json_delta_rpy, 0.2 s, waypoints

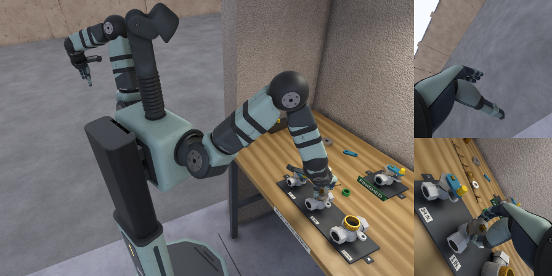R 396 -425 84, 0 -1 -100, 100 -7 0, 36, tips 11 15 104, 20 62 105, 6 64 105, -9 36 47. L 75 631 318, 0 2 -100, -31 -95 -2, 81, tips 13 10 103, 18 -89 104, 3 -89 105, -11 -90 102. Base. Camera -306 -670 810, 52 62 -58, 73 -68 -7

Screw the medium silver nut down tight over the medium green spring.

{"right": {"position": {"x": -3.4, "y": -1.9, "z": -1.5}, "rotation": {"roll": -0.1, "pitch": 0.1, "yaw": -24.0}, "grip": 0.26, "thumb": {"thumb_x": 6.0, "thumb_y": 39.3, "thumb_z": -16.0}, "index": {"index_x": -2.5, "index_y": -18.9, "index_z": -5.3}, "middle": {"middle_x": -1.5, "middle_y": -20.1, "middle_z": -7.0}, "ring": {"ring_x": 0.0, "ring_y": 0.1, "ring_z": 0.0}}, "left": {"position": {"x": -0.5, "y": -1.1, "z": 1.0}, "rotation": {"roll": 0.1, "pitch": 0.0, "yaw": 0.0}}, "base": {"forward": -0.2, "left": -0.2, "turn_left": 0.0}}
